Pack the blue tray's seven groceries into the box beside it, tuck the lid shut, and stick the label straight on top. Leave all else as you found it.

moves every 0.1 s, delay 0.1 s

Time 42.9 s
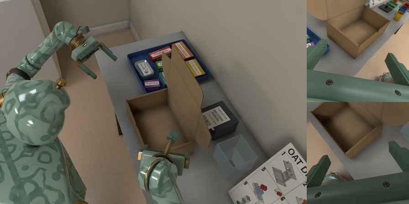C552 R510690358512572569598501482110e528694267 L457698455575541448442501419110e362718459

hold
R500499500
L501499499500500501500
L503499497501500503500
L506500496502499505500
L508500495502498507500e507491508
L508501495503497508500e509488509
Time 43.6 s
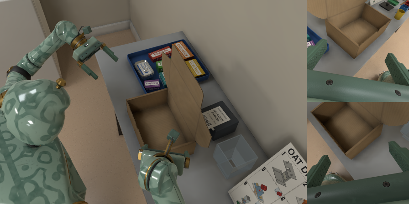C552 R510690358512572569598501482110e528694267 L459698454573546449443500418110e364714462

L508501496504496510500e508483510
L508501497505494511500e507479511
R499500499 L507502500506492512500e506476511
L505502504506490513500e504473510
L503502508507487512500e502471508
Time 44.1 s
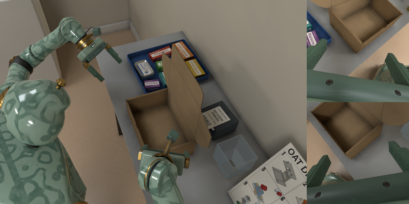C552 R510690358512572569598501482110e528694267 L463700452566565461453496412110e367702468

L499502512508483511500e498471506
L496501517508481511500e495471505
L492499522507479509500e492472502
L488498526507476507500e489474499
L484498528506475505500e485475496
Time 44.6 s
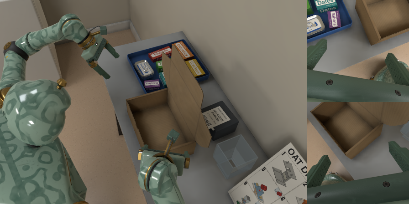C552 R510690358512572569598501482110e528694268 L462700461559580493486502401110e364687470

L481497530505474503500e482477494
L479496529505474501500e482483494
L477496529504474499500e482489492
L477497527502475497500e482494492
L477497524501477496500
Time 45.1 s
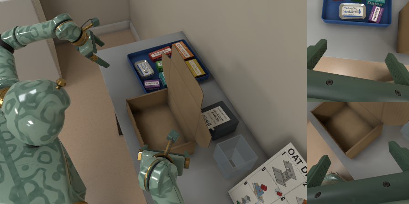C552 R510690358512572569598501482110e528694267 L451699478552581527534510407110e354679466

L478498521501479495500
L480499518501481494500e484500492
Re501501502 L482500514500483494500e488505493
L486501511499486495500e490506495
L487500509499488495500e492505496
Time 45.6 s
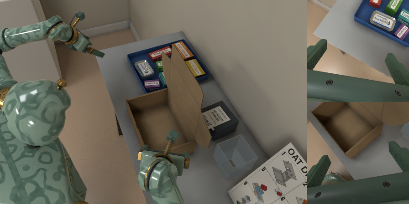C552 R510690358512572569598501482110e528694268 L441698488546576546566505425110e346680461

L490501506499491496500e494505496
Re499499498 L494501505500494497500e497504498
L497500502500497499500
hold
hold
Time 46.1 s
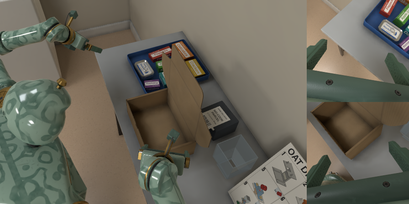C552 R510690358512572569598501482110e528694267 L436699491544574551575500434110e344681460

hold
hold
hold
hold
B500502497
B500508490
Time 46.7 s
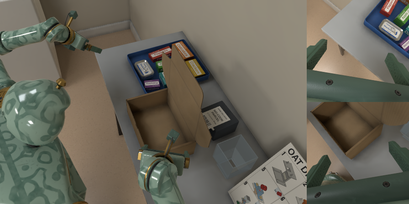C552 R510690358512572569598501482110e528694267 L437699491544574550575500434110e344681460

B500516481
B499524471
B499532461
B500539453
B501545447
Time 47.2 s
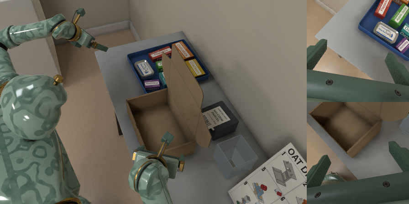C552 R506690356519571567596501472110e511694264 L447699496549574546568500427110e353681478

B501550441
B501553437
B501556432
B501557431
B502558430
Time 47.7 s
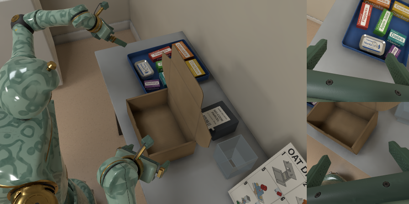C552 R496690355535571561587501450110e478694263 L471699504558574533549500413110e377681510

B502558430
B501556432
B501553437
B501549442
B500544447
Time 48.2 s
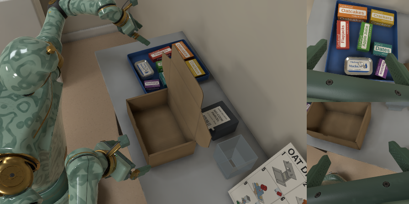C552 R485690355549571550571501430110e445694271 L499699506565574517525500403110e408681535

B500537455
B500531463
B500523472
B500516481
B500508491
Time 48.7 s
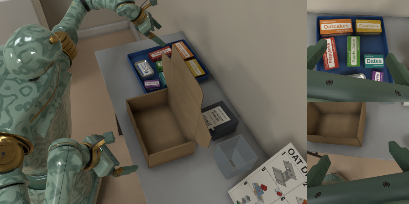C552 R479690357556572542560500420110e429694279 L515699504566574507511500401110e427681545

hold
hold
hold
hold
L493508498501510502494
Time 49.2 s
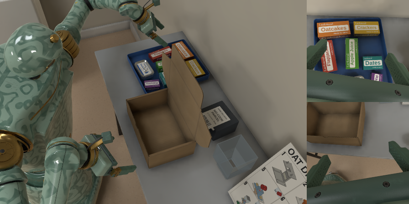C552 R478690357556572542559501420110e429694279 L516699504566574507510500400110e427681545

L487517495502521503487
L483520494502526504500
L482521494502528505493
L482521494502529505500
L481521495502529505494e484507500
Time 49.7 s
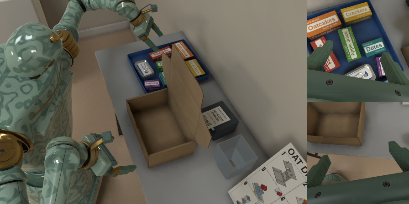C552 R478690357556572542560501420110e429694279 L508708501559579483468503405090e415685546

L481521495502528504500e489507499
L481521495502529505493
L481521496502529505500
L481521496502528504494
L481520496503526504500
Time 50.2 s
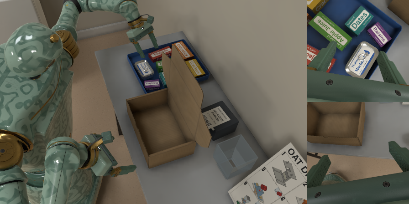C552 R478690357556572542559501420110e429694279 L498720499536584460424502435071e411686546

L483516497502522504500
L491509499501513502500
L497503500
hold
hold
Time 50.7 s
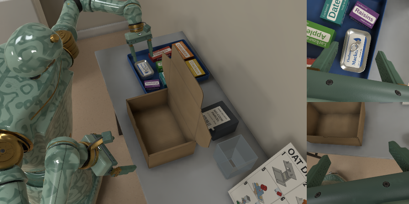C552 R478690357556572542559501420110e429694279 L493726498521586454409500458071e412685546

L501512498
L502524495e504503500
L502527494e505504500
L502523494
L502518494
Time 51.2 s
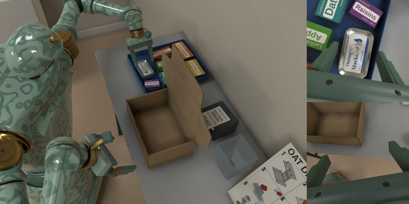C552 R479690357556572542559501420110e429694279 L494736496521586454409500457071e414686546

L502513495
L502511495
L502509495
hold
hold
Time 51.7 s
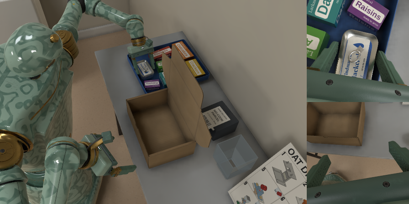C552 R478690357556572542559501420110e429694279 L495743493521587455410500457071e417685546

hold
hold
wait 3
L500499500500500500496
hold
L500499500500500500496
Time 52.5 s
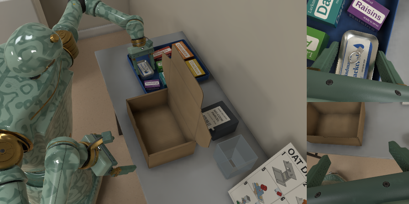C552 R478690357556572542559501420110e429694279 L495742493521587455410500457067e417685546

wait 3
L499500500500500500496
hold
hold
L499484500
L499468500
L498457497
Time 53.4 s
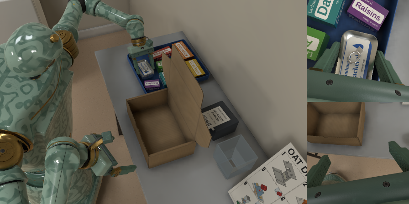C552 R479690357556572542559501420110e429694279 L495738493521586455410500457066e416685546

L497454492e504500500
L494457481500498500500e507501500
L492465467500494500500e512499499
L498477456500488500500
L508488449500482500500
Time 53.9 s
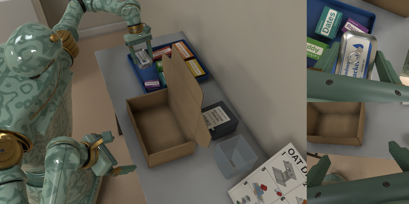C552 R478690357556572542559500420110e429694279 L492717482525587457413500451066e422684546

L514495448500478499500
L516497448499475499500
L518498448499474499500
L519499447499474499500e573476463
L518499448500474499500e572475452
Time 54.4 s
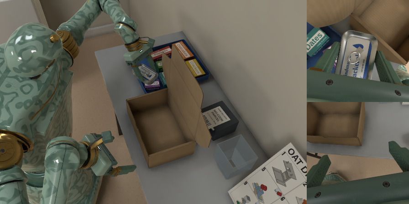C552 R478690357556572542559500420110e429694279 L500715454541587471442500418066e456674534

L518499449500474499500
L519499449500473500500
L520499450500471500500
L520499455500469499500
L520499462500469499500
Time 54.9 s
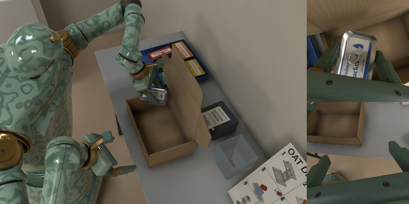C552 R479690357556572542559500420110e429694279 L511715426549587496491500400066e486663497

L519499472500470499500
L517499482499474499500
L510499492499484499500
L503499498
hold
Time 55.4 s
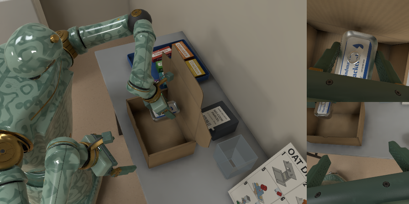C552 R479690357556572542559501420110e429694279 L519715415547587517534500406066e490661478

hold
L501510499
L502521497
L501528497
L500531499e503513496
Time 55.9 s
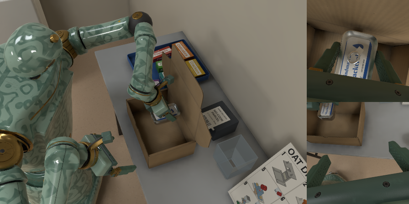C552 R479690357556572542559501420110e429694279 L519721414547587517534500406066e491666476

L499533501e502510496
L499533501e503514496
L499530500e503514496
L499527500e502510495
L499518500e501506496
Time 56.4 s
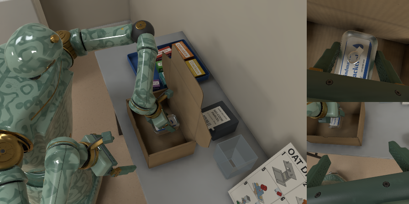C552 R479690357556572542559501420110e429694279 L519739414547587517534500406066e493672474

L499510500e500504498
L499505500
hold
hold
hold
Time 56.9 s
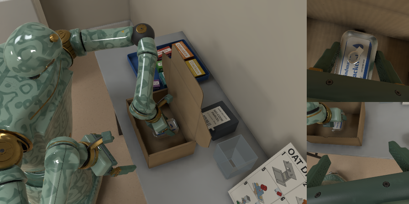C552 R478690357556572542559501420110e429694279 L519743414547586517534500406066e493673474

L500499500
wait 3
L499500500500500500510
L499500500500500500505
hold
hold
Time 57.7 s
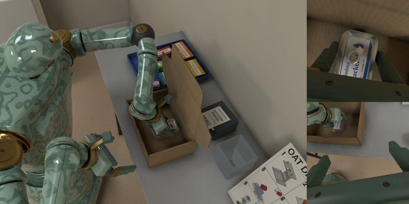C552 R478690357556572542559501420110e429694279 L519743414547587517534500406071e493674474

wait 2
L500485501
L499469501
L498459500
L498456503
L492459514500500502500
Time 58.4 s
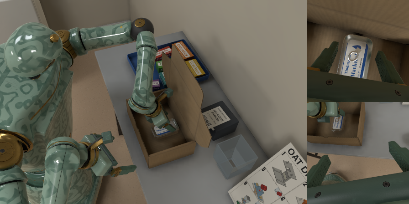C552 R478690357556572542559501420110e429694279 L519729414547587516534499406071e491664476

L485466528500500503497
L478481541499500503500
L473494550499500504500
L471500555499501505500
L471501555499501505497
